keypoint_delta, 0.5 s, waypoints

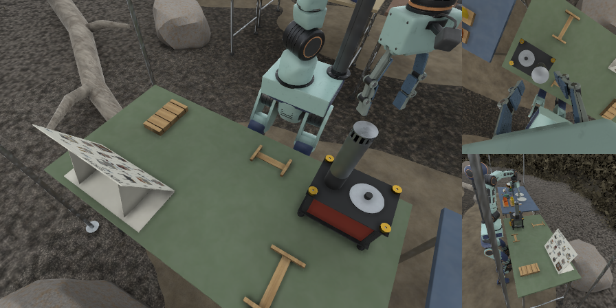R 327 369 418, 3 99 -12, -98 1 -21, 77. Base. Camera 866, 0 80 60, 100 0 0

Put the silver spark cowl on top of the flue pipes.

R500448499500500502500500502 B500500500
